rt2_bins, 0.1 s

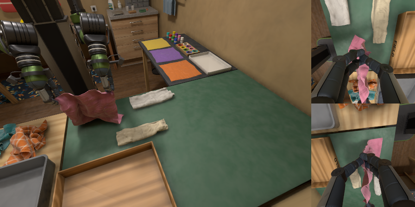R 576 87 238, -1 0 -100, -100 1 1, 0, tips 0 -6 145, 12 0 146, -12 5 148. L 579 297 238, 0 0 -100, 99 -14 0, 0, tips 0 0 143, 12 -5 147, -12 1 146. Base. Camera 1090 342 600, -68 21 -70, 33 94 -4

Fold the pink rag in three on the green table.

0 128 128 131 128 128 128 255 128 128 128 128 128 128 128 128 128 128 128 131 128 128 128 255 128 128 128 128 128 128 128 128 128 128 128 128
